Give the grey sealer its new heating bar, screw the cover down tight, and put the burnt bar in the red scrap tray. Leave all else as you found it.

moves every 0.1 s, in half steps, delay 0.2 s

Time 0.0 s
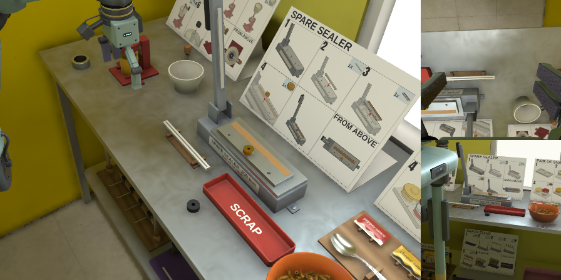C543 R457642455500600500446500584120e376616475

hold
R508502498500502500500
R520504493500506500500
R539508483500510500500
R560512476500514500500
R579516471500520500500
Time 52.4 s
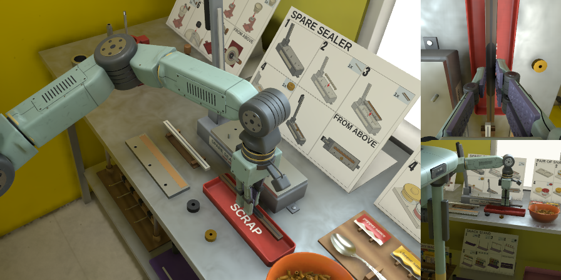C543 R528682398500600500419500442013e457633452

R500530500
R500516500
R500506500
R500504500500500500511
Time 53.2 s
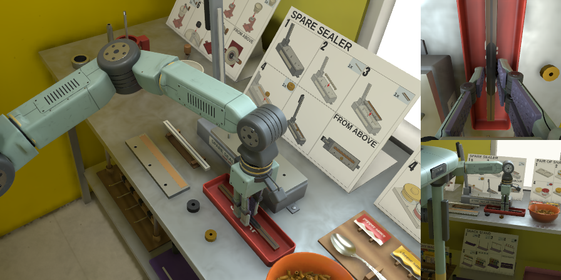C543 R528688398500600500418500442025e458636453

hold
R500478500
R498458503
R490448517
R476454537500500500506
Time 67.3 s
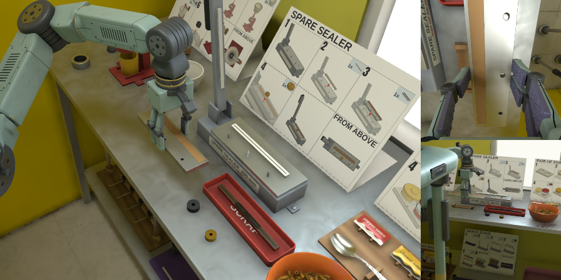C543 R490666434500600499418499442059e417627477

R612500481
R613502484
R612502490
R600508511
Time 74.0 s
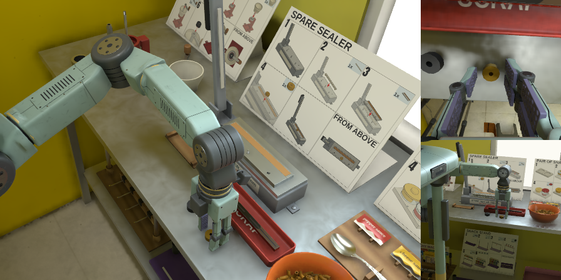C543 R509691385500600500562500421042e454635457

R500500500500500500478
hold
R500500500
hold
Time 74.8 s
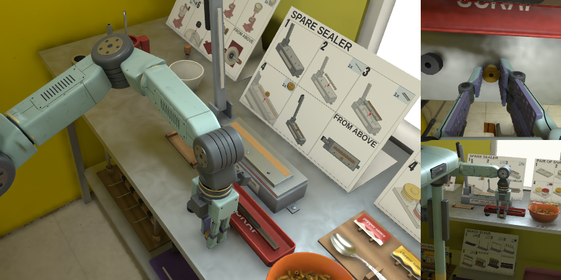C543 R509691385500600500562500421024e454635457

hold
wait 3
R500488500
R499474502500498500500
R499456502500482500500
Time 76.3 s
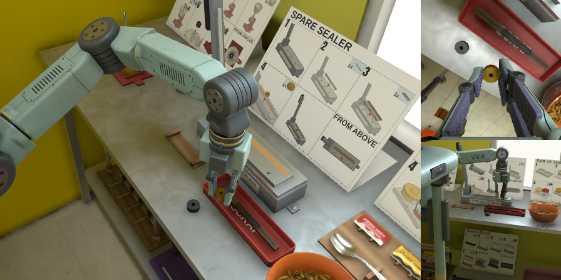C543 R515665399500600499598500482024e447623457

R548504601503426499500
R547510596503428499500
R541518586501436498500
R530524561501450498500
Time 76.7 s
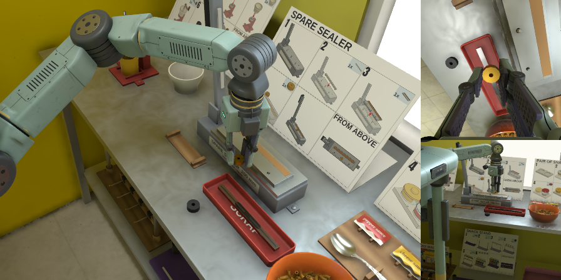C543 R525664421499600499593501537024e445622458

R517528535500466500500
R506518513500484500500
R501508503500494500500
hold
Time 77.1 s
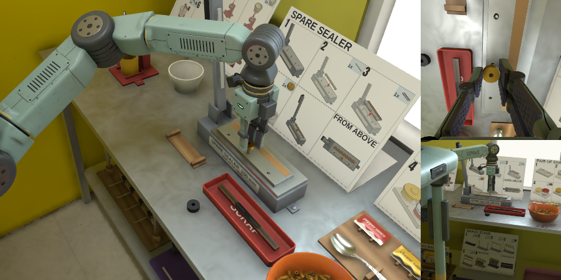C543 R530669432500600499576501565024e445624459

hold
hold
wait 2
R501504498
R503508499
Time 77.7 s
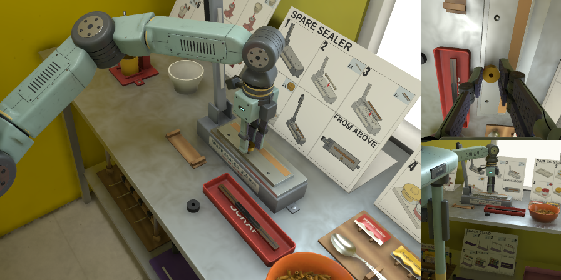C543 R530670432500600499575500566024e445624459

R502510501
R500508500
R500510500
R500508500
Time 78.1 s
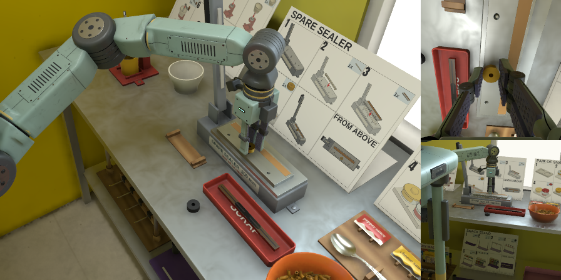C543 R530671432500600499575501566024e445625460

hold
hold
R501502498501520498500
R501504498501544498500
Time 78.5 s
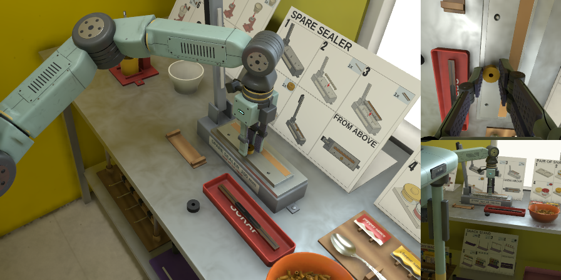C543 R530672432500600499575501566024e445625460

R501504498500572500500
R503504499500598500500
R501504498500610500500
R501504498500614500500
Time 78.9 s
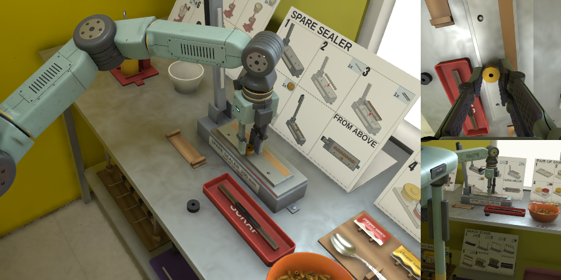C543 R530672432500600500597500524024e445627461

R501504498500612500500
R501504498500614500500
R501504498500612500500e509526505
R501504498500614500500
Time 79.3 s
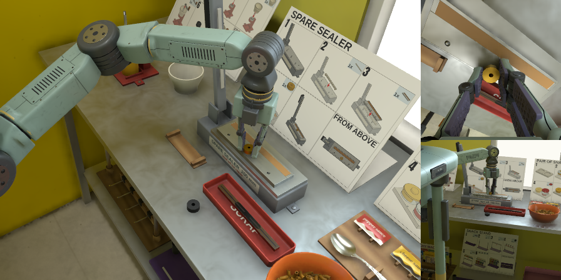C543 R530672432500600500585500447024e447631462

R501502498500612500500
R501502498500612500500
R500502500500610500500
R500502500500614500500e499504502
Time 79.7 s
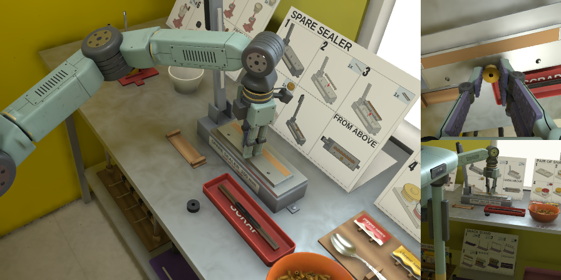C543 R530672432500600500520500402024e448635462

R500504500500614500500e497494501
R500504500500610500500
R500504500500610500500
R500502500500612500500
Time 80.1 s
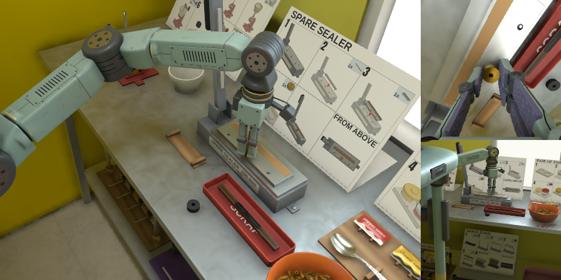C543 R530672432500600500443500418024e448635462

R500502500500610500500e498496499
R500504500500612500500
R500502500500612500500
R500502500500612500500
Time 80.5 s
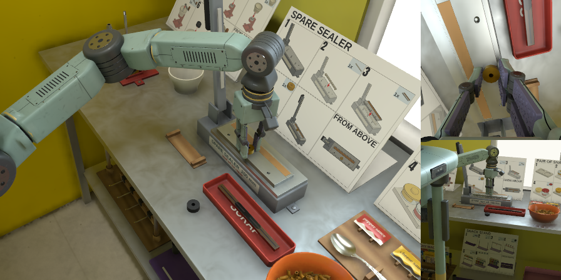C543 R530672432500600500401500484024e448635462

R500502500500610500500e497494501
R500502500500610500500e494482499
R500504500500610500500
R500504500500612500500
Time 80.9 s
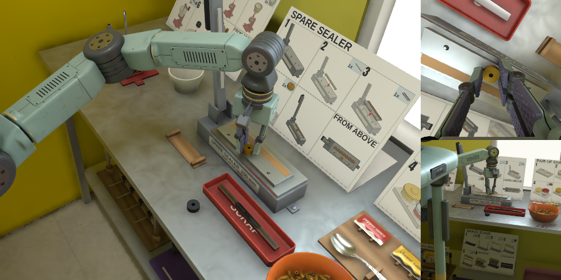C543 R530672432500600500420500560024e448635462

R502502501500610500500
R502504501501600498511
R502504501501566498500
R502502501500528500500
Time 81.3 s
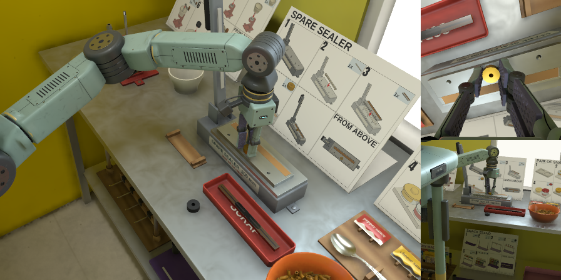C543 R530672432500600500485500599024e449637463

hold
hold
R500500500500500500500
hold
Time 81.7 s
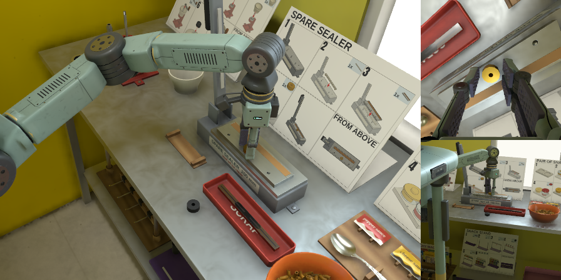C543 R530672432500600500498500600035e449637463

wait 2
R500500500500454500500
R500500500500408500500
R500500500500388500500
R500500500500388500500
R500500500500386500500
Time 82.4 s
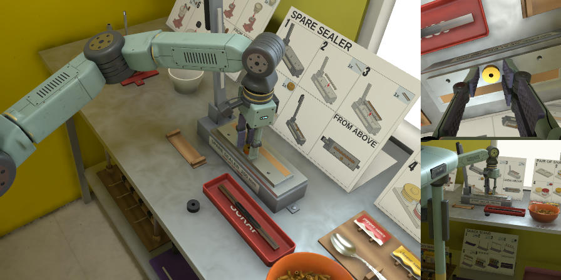C543 R530672432500600500448500585035e448636462

R500500500500384500500
R500500500500384500500
R500500500500386500500
R499500502500386500500
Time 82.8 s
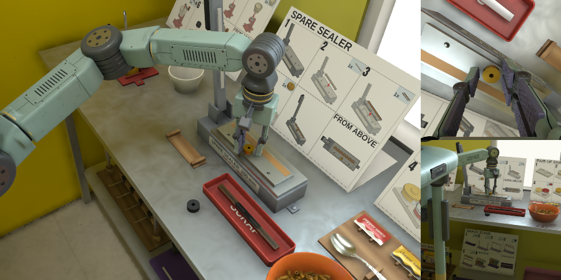C543 R530673432500600500402500519035e447632462

R500498500498384499500
R500500500500386500500
R500500500500386500500
R500500500500384500500
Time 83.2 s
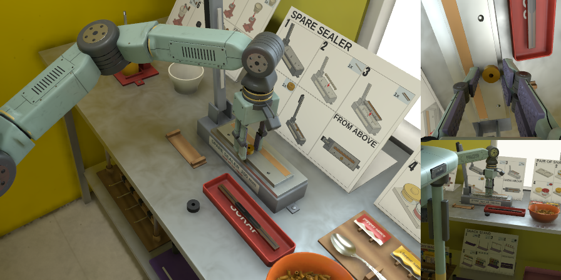C543 R530673432500600500419500441035e446629461

R500500500500384500500
R500500500500388500500e498496499
R501498498500386500500
R500500500500386500500
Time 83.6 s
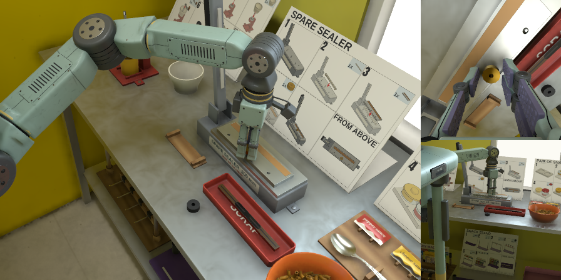C543 R530672432500600500490500400035e445625460

R500498500500386500500e499502502
R500500500500384500500
R500502500500384500500e499502502
R500500500500386500500e501506503
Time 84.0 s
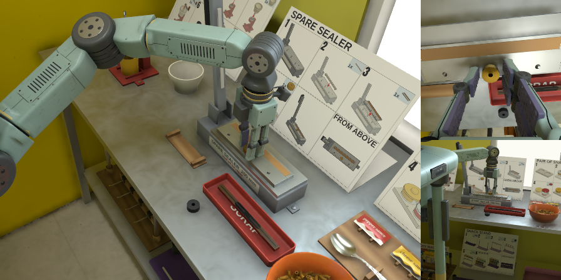C543 R530672432500600500567500426035e445625460

R500500500498384499500
R500500500500384500500e500502500
R498498499500384500500e502504501
R500500500499388502500
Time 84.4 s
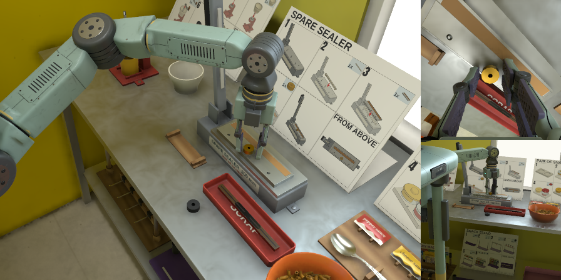C543 R530672432500600500600500500035e445625460

R500500500499396502485
R500500500500432500500
R500500500500470500500
hold
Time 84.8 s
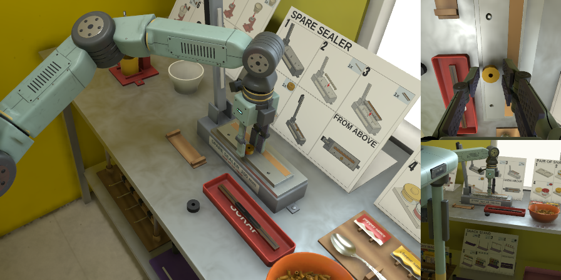C543 R530672432500600500577500563031e444623459

hold
hold
R500500500500500500495
hold
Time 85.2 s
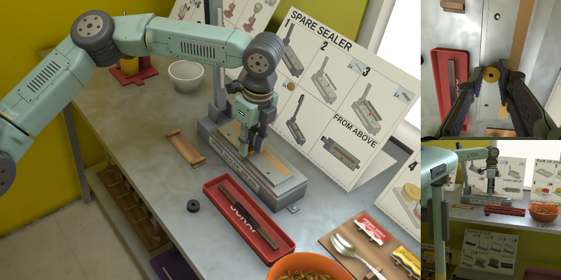C543 R530672432500600500575500566024e444623459

hold
R500500500500546500500
R500500500501594498500
R500500500501614498500
R500500500500614500500
R502500501500614500500
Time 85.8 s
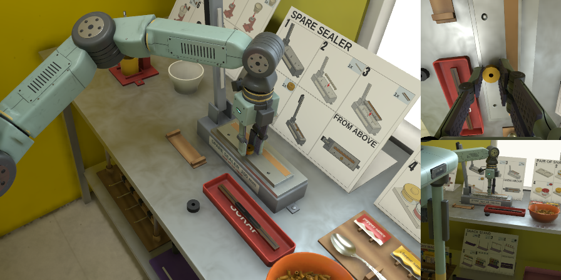C543 R530672432500600500596500529024e445626460

R502500501498614499500
R502500501500614500500
R500500500500616500500
R501500498498614499500
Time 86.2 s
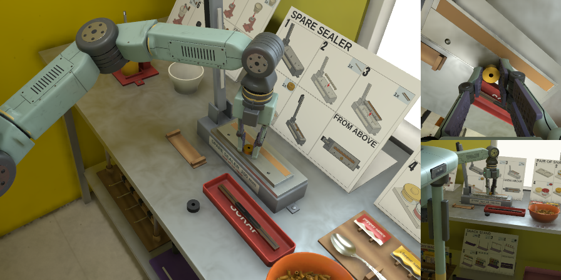C543 R530672432500600500586500449024e446630461

R501500498500614500500
R501500498500614500500
R500500500498614499500
R500500500498616499500
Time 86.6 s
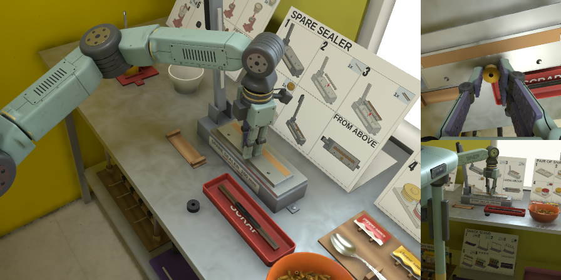C543 R530672432499600500520500402024e448633462

R501500498500616500500
R501500498500614500500e501498498
R501500498498614499500
R500500500498616499500
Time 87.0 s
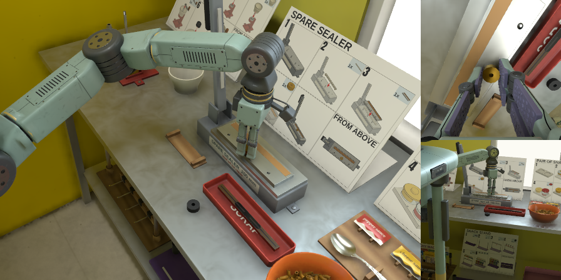C543 R530673432500600500441500419024e448635462

R500500500500616500500
R501500498500614500500e499492497
R501500498500614500500
R500500500500614500500
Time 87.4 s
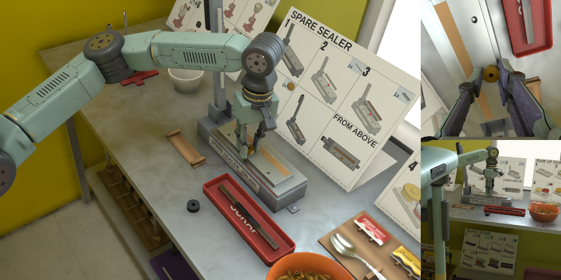C543 R530673432500600500401500490024e448636462

R500500500500614500500
R500500500500612500500e498494499
R500500500500614500500e494484499
R500500500500614500500
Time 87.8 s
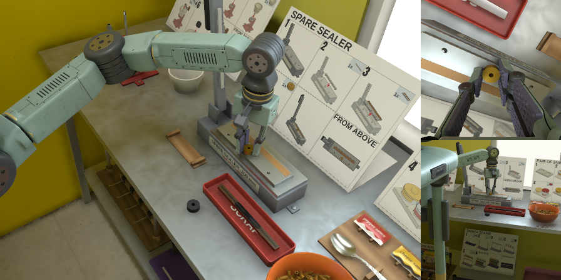C543 R530673432500600500425500566024e449636462

R500500500500604500511
R500500500498566499500
R500500500500530500500
hold
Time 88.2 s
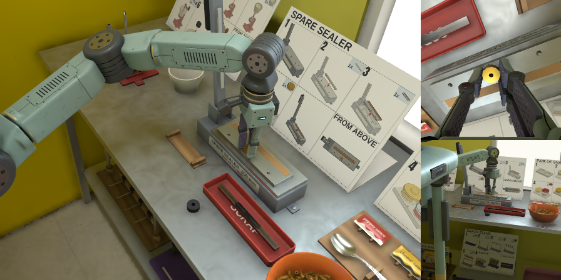C543 R530673432500600500492500600024e449636463

hold
hold
hold
hold
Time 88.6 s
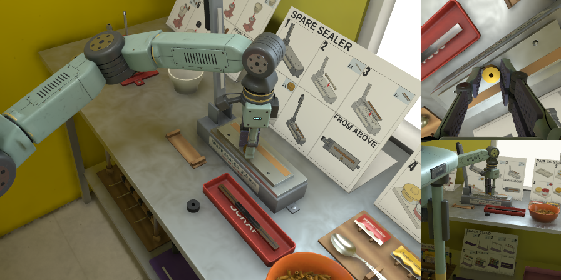C543 R530673432500600500499500600035e449636462

hold
R500500500500454500500
R500500500500408500500
R500500500500386500500
R500500500500386500500
